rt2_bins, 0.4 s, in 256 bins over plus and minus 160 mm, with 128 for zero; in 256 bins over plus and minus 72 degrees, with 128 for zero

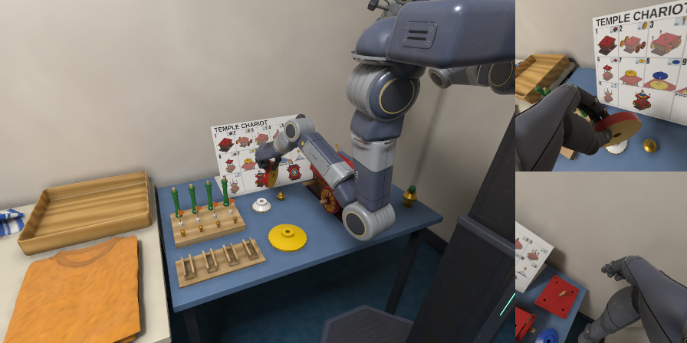R 544 -144 476, 0 0 -100, 100 0 0, 96, tips 15 -12 123, 21 106 124, 4 106 125, -13 107 122, -28 104 102. L 465 275 148, 25 -19 -95, -71 -70 -5, 10, tips 15 -33 124, 24 -58 125, 6 -58 126, -11 -43 56, -22 -41 51. Base. Camera -338 618 625, 82 -30 -49, -35 -94 -2

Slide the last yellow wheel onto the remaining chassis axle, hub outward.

0 128 128 128 128 128 128 0 128 128 128 128 128 128 128 128 128 128 128 128 128 128 128 127 96 119 121 124 156 255 128 128 128 128 128 128 128 128 128 128 128 128 128 128 128 128 128 128
